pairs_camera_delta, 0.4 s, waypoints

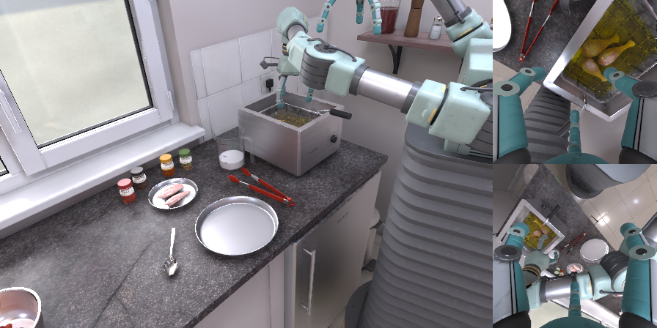R 273 -361 840, 6 83 55, -49 51 -71, 142, tips 0 -82 147, 71 41 147, -71 41 147. L 151 -225 1105, 5 83 56, -36 -51 79, 99, tips 0 57 146, 50 -29 146, -50 -29 146. Camera 1613, -6 -83 -55

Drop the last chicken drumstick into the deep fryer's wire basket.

R: position x=-1 y=+1 z=-1 rotation rx=+0.1 ry=+0.0 rz=+0.0 | L: position x=-43 y=+38 z=-66 rotation rx=-0.2 ry=+0.1 rz=-0.2 grip=+1 thumb thumb_x=+0 thumb_y=+0 thumb_z=+0 index index_x=+0 index_y=-1 index_z=+0 middle middle_x=-1 middle_y=+0 middle_z=+0
